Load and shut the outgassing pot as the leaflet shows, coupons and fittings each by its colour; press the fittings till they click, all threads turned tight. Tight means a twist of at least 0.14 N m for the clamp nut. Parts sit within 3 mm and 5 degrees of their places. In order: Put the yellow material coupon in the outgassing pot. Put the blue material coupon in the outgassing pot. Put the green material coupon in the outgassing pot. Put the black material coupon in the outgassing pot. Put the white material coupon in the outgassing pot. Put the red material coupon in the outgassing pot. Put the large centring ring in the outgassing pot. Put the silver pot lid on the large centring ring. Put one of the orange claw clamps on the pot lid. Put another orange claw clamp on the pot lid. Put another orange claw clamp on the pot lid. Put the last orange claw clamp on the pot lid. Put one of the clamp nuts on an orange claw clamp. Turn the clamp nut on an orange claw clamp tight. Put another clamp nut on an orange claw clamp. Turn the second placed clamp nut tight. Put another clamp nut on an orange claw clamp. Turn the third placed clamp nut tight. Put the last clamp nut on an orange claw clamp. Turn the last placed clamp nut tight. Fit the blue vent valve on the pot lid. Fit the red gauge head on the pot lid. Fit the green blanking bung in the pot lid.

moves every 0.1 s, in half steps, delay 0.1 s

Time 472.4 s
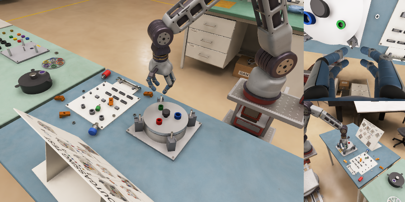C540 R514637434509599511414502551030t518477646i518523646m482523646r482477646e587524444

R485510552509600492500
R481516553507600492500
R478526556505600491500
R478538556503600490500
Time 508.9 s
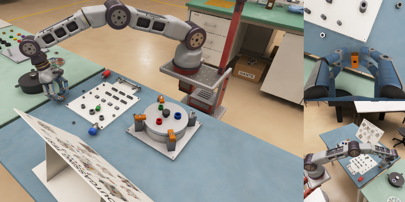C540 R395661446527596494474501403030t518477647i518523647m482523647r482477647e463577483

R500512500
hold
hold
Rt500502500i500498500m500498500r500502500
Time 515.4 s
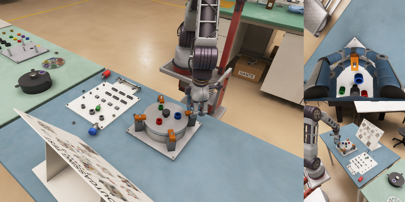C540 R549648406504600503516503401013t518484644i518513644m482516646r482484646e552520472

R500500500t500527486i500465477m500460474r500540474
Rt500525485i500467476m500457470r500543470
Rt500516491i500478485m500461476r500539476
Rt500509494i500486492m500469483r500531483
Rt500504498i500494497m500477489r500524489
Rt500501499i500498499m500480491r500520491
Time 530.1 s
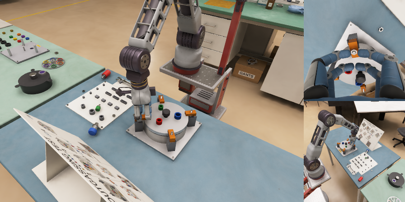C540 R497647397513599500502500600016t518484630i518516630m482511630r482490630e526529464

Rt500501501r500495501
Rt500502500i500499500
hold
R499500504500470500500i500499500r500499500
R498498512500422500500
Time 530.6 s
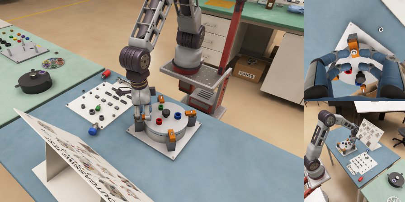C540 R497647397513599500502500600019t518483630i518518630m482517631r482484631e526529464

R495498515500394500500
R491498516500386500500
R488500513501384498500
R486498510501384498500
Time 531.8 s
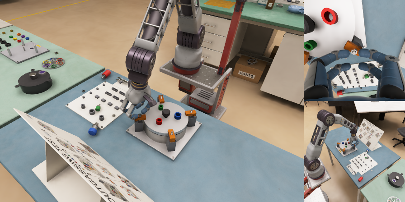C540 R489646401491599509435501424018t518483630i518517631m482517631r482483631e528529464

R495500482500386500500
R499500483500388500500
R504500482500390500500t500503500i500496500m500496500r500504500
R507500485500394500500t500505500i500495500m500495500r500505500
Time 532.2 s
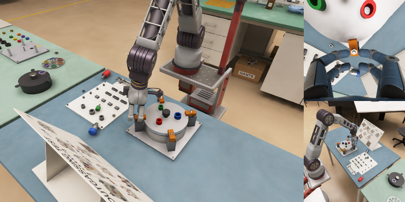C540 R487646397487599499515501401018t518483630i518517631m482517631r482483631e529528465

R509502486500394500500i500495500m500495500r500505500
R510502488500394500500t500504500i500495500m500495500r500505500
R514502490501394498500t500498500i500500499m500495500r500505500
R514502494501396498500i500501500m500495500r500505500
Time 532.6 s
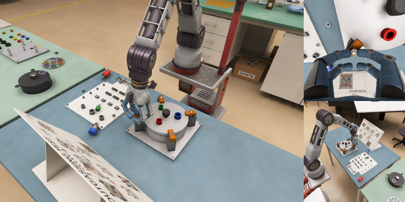C540 R489647393492599491581501442009t518487630i518513631m482512631r482488631e528527466

R516502497498396499500m500495500r500505500
R516502501498394499500t500501500i500498499m500499499r500501499
R516502503500394500500t500505498i500492496m500495496r500505496
R510502501500426500500t500508496i500488494m500491493r500509493
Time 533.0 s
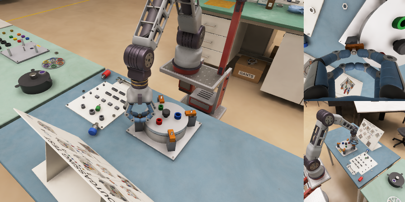C540 R493647393502599488599500517012t518485630i518514631m482507631r482493631e527527466

R504500501500468500500t500508496i500487493m500490493r500510493
Ri500487493m500490494r500510494
hold
R500500500500502500500
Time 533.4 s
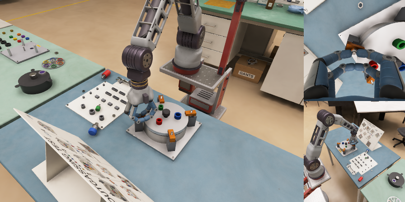C540 R495647393506599489587500549008t518488629i518512630m482506629r482494629e527528466

R494500498500532500500
R489502496500574500500
R484502499500598500500
R483502501500604500500
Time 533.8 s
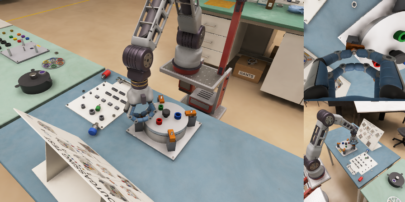C540 R494647393503599488597500524008t518488629i518512630m482506629r482494629e527527466

R484502505500606500500
R485502508500606500500
R486502510500606500500
R488502513500604500500
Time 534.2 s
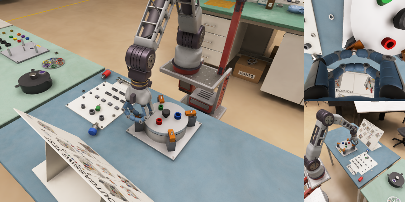C540 R490647393493599490585500448008t518488630i518512630m482506629r482494629e528527466

R491502516500604500500
R495502517501608503500
R498502518502610501500
R502502520500612500500
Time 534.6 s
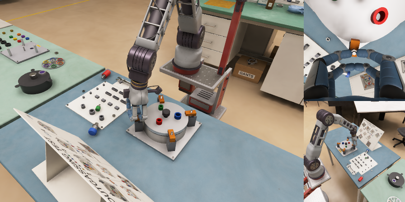C540 R487647396487599498522501402008t518488630i518512630m482506629r482494629e528528465

R505502518500614500500
R509502518500616500500
R512502514502616501500
R515502511502616501500
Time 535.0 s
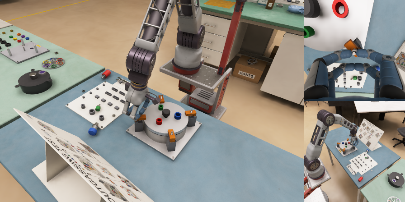C540 R488647400490599508441501419008t518488630i518512630m482506629r482494629e528529463

R518502508500616500500
R518502504500616500500
R519502500500616500500
R518502495500614500500
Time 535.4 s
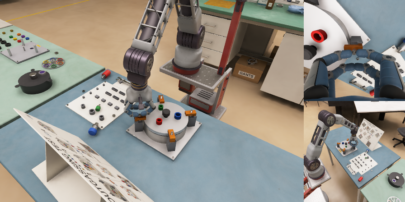C540 R492647403500599514400501494008t518488630i518512630m482506629r482494629e526530463

R517502493502614501500
R514502488502616501500
R513502485500616500500
R508502482500616500500
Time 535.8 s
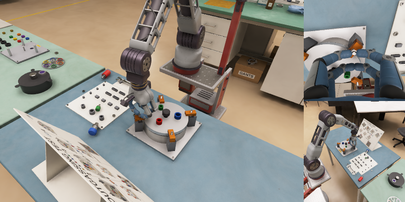C540 R496647401509599510431499572008t518488629i518512630m482506629r482494629e526530463

R505502483500612500500t500506497i500488493m500491495r500509495
R502500488500576500500t500502499i500495498m500496498r500504498
Rt500499500i500500501m500499500r500501500
R499498504500468500500i500501500m500501500r500499500
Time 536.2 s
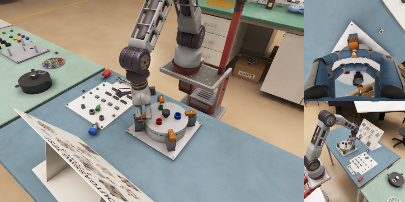C540 R497647398513599501499499600008t518488630i518512630m482506629r482494629e525529464

R498498512500414500500t500499500i500501500
R495498515500390500500i500501499m500501499r500499499
R491498516500384500500t500497500i500503500m500502500r500498500
R488498513500384500500t500495500i500505499m500506500r500494500
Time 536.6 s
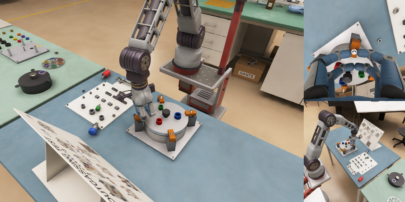C540 R497647400511599507451499587011t518487630i518513631m482507629r482493629e526530463

R484500510501384498500t500497501i500505500m500508501r500492501
R483500507501384498500i500502500m500507501r500493501
R482500505500384500500r500495501
R482500498500386500500
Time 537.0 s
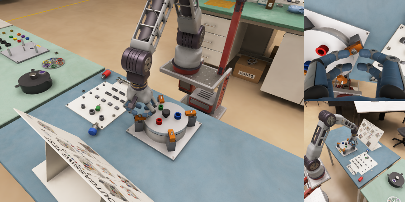C540 R493646402503599514402500518019t518483630i518518630m482514630r482486630e526530463

R483500495500386500500i500499500
R484500491500384500500
R487498489500384500500m500501500
R490502486500384500500
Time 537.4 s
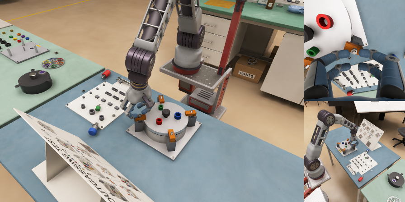C540 R489646401492599511422501437018t518483631i518517630m482516630r482483630e528529463

R493500483500384500500
R495500482500386500500
R499500483500390500500t501501500
R503500484500392500500t501504500i500496500m500496500r500504500
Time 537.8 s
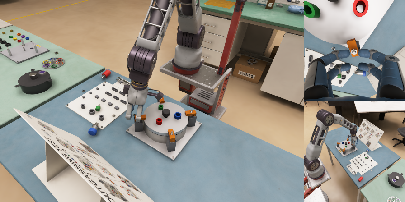C540 R487647398487599501498501400018t518483631i518517630m482517630r482483630e529528465

R507500483501392498500t500505500r500505500
R511502487501394498500i500495500m500496500
R512502489500396500500t500503500i500495500m500495500r500505500
R513502492498394499500t500498500i500500501r500505500
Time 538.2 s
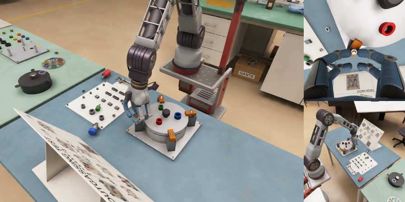C540 R489647394491599492571501430010t518487631i518513630m482513630r482487630e528527466

R514502494498394499500i500501500m500495500r500505500
R516504497500394500500m500495500r500505500
R516504501500394500500m500495500r500505500
R516502503500400500500t500502499i500498499m500499499r500501499
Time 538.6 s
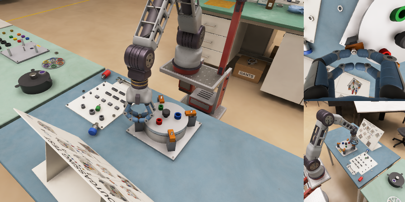C540 R492647392500599488600500501012t518485631i518514631m482508630r482493630e527527466

R510500503500434500500t500505498i500493497m500496497r500505497
Rt500509496i500488494m500490493r500510493
Rt500508496i500487493m500489493r500512493
Rt500508496i500487493m500489493
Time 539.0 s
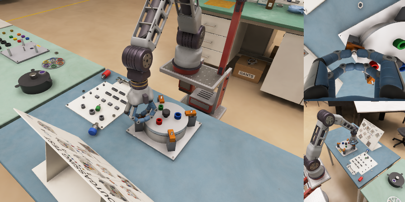C540 R495647393506599489588500548008t518488630i518512630m482507629r482495630e527528466

R500500500500504500500
R494500498500540500500
R487500496500580500500
R484502499500600500500
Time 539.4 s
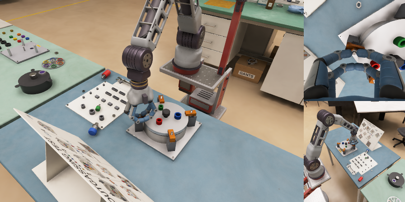C540 R494647393504599489593500537008t518488630i518512630m482506629r482495629e527528466

R483502501500604500500
R484502505500606500500
R485500508500606500500
R486500510500606500500
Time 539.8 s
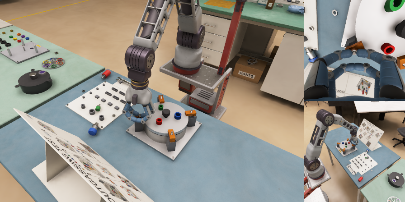C540 R490647393495599489593500462008t518489630i518512630m482506629r482495629e528527466

R489502513500606500500
R491502514500606500500
R495502515500608500500
R498500518501610503500
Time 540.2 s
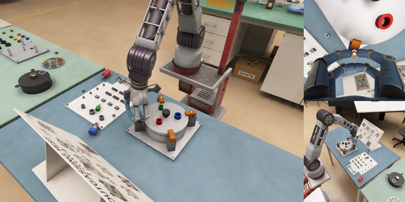C540 R488647396488599496538501407007t518489630i518512630m482506629r482495629e528528465

R503500518501612503500
R505502516500614500500
R510502516500616500500
R512502514500616500500
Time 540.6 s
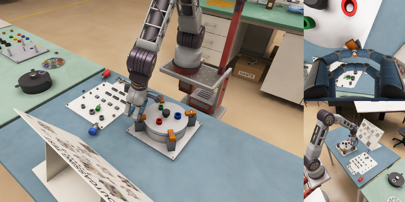C540 R488647400489599507456501410007t518489630i518512630m482506629r482495629e528529464

R515502511500616500500
R517502507500616500500
R518502504500616500500
R519502500500616500500
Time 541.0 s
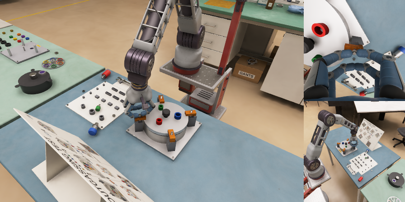C540 R491647402497599513403501476007t518489630i518512630m482506629r482495629e527530463

R516502495500616500500
R516502490502616501500
R514502488502616501500
R511502485500616500500
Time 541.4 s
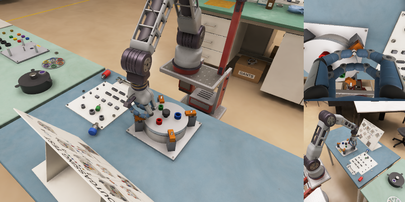C540 R495647401508599511419500559007t518489630i518512630m482506629r482495629e526530463

R507502483498616499500
R503500484500608500500t500505497i500489494m500492495r500508495
R501500490500566500500t500502499i500496498m500497498r500503498
R501498498500516500500t500500499i500501500m500500501r500500501
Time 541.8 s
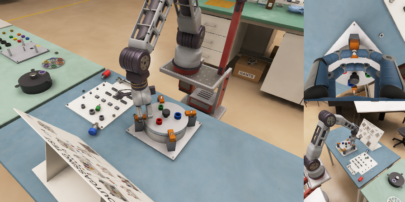C540 R497647398513599502491499600007t518488630i518512630m482506629r482495629e525529464

R500498506500456500500t500499500m500501500r500499500
R498498514500408500500i500502500
R493500517500388500500t500499500m500501499r500499499
R489500515500384500500t500497500i500503500m500502499r500497499
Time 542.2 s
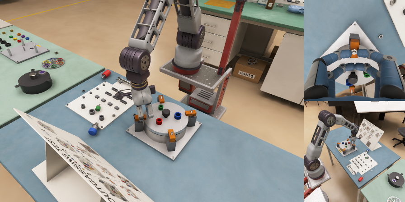C540 R497647399512599505467499594010t518487630i518513631m482508630r482494630e526530464

R488500513501384498500t500493500i500505500m500507500r500493500
R486498510501384498500i500504500m500508501r500491501
R482500505500384500500t500498500i500502500r500492501
R480500502500384500500t500502501i500499500
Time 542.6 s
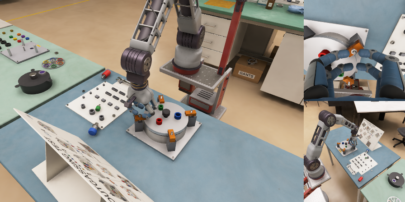C540 R494647402505599513406500535020t518481630i518518631m482513630r482488630e526530463

R482500498500384500500i500499500
R483498495500386500500
R486500491500386500500
R487500488500384500500
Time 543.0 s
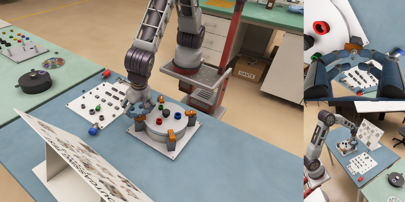C540 R490647402494599512413501451018t518483631i518517631m482516630r482483631e527529463

R490500484500384500500
R493500483500384500500
R497500482500386500500
R499500483500390500500t500502500i500499500m500499501r500501500
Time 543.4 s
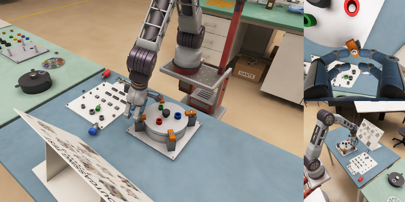C540 R487647398487599504481501402018t518483631i518517631m482516630r482483631e528528464

R505500485500392500500t500505500i500495500m500496501r500505500
R509502486501394498500m500495500
R511502487501394498500t500504500i500495500m500495500r500505500
R510502488498394499500t500499500i500495500m500494500r500505500
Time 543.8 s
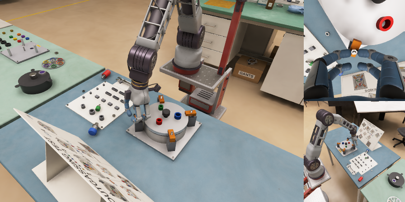C540 R488647395489599494559501419011t518487631i518514631m482514631r482486631e528527466

R513502492498396499500i500500499m500495500r500505500
R516504495500396500500i500501500m500495500r500505500
R515504499500394500500m500495500r500505500
R516502503500394500500t500503498i500496498m500497498r500502498
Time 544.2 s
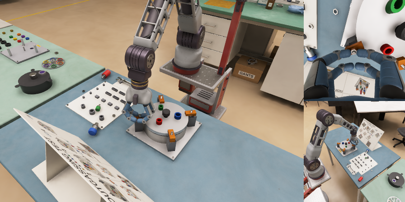C540 R492647392498599488599500485011t518486631i518513630m482508631r482492631e527527466

R516502503500404500500t500506497i500490495m500493495r500506495
R510500501500442500500t500509495i500486492m500489491r500510492
R502500501i500488494m500490493
Rt500507497i500489495m500491495r500509496
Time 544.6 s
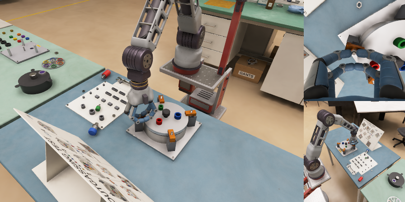C540 R495647393506599489588500547008t518488630i518512630m482505629r482494629e527528466

Rt500504498i500492497m500495498r500505498
R498500499500510500500t500503499i500493498m500496499r500504499
R492502498500548500500i500493497m500496498
R487502496500586500500
